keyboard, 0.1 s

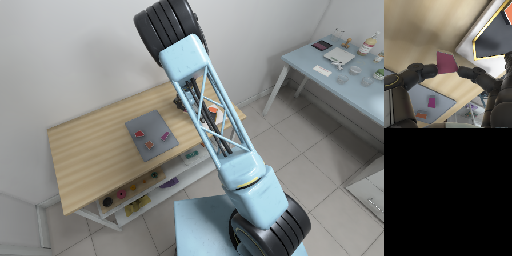R -25 816 711, 0 100 0, 89 0 -45, 34, tips 0 -30 158, 30 110 168, 0 27 160, -30 111 167. Camera 881, 0 81 58, 100 0 0

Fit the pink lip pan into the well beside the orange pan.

> d16 w2 e7 x15
